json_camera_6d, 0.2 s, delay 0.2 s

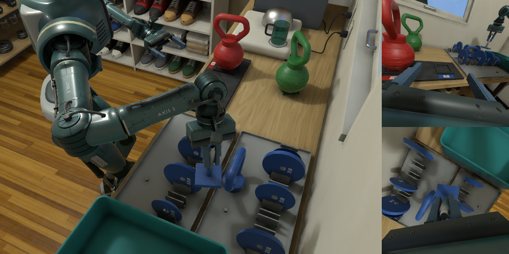R 52 88 816, 5 83 56, -95 21 -24, 18. L -74 -316 1322, 73 56 -38, -67 54 -50, 110. Base. Camera 1712, 0 -69 -72
{"right": {"position": [0.052, 0.088, 0.816], "rotation": [0.316, 0.521, -0.793, -0.948, 0.213, -0.237], "gripper": 0.018}, "left": {"position": [-0.074, -0.316, 1.322], "rotation": [0.075, -0.627, -0.775, -0.675, 0.540, -0.503], "gripper": 0.110}, "base": [0.000, 0.000, 0.000]}

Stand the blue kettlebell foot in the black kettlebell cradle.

{"right": {"position": [0.052, 0.001, 0.876], "rotation": [0.521, 0.465, -0.716, -0.848, 0.375, -0.375], "gripper": 0.000}, "left": {"position": [-0.074, -0.317, 1.322], "rotation": [0.075, -0.628, -0.775, -0.675, 0.540, -0.503], "gripper": 0.110}, "base": [0.000, 0.000, 0.000]}
